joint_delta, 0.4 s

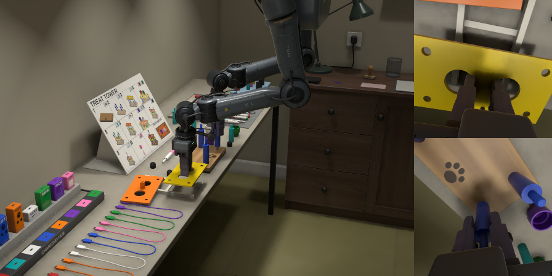R joints -6 5 -42 95 -1 -87 -17, 290 -10 101, -1 0 -100, 87 -50 -1, 21. L joints -19 -6 14 101 5 -81 -19, 297 316 77, 0 0 -100, 3 -100 0, 22. Torso joints 638. Base. Camera -352 2002 926, 30 -88 -37, -95 -32 0

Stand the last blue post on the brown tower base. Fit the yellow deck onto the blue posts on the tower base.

R504498499470500526501496 L500500500501500499500494 B500500500
